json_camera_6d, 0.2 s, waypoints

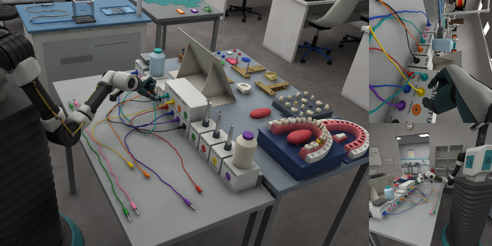R -136 -122 1667, 67 51 54, -15 -62 77, 13, tips 15 27 125, 15 66 126, 6 43 74, -10 40 66, -21 39 60. Base. Camera 1022, 9 -82 -57
{"arm": {"position": [-0.136, -0.122, 1.667], "rotation": [-0.730, 0.596, 0.334, -0.153, -0.619, 0.771], "gripper": 0.013, "thumb": [0.015, 0.027, 0.125], "index": [0.015, 0.066, 0.126], "middle": [0.006, 0.043, 0.074], "ring": [-0.010, 0.040, 0.066], "little": [-0.021, 0.039, 0.060]}, "base": [0.000, 0.000, 0.000]}

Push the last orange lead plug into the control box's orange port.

{"arm": {"position": [-0.139, -0.087, 1.634], "rotation": [-0.748, 0.517, 0.416, 0.021, -0.609, 0.793], "gripper": 0.013, "thumb": [0.015, 0.027, 0.125], "index": [0.015, 0.066, 0.126], "middle": [0.006, 0.043, 0.074], "ring": [-0.010, 0.040, 0.066], "little": [-0.021, 0.039, 0.060]}, "base": [0.000, 0.000, 0.000]}
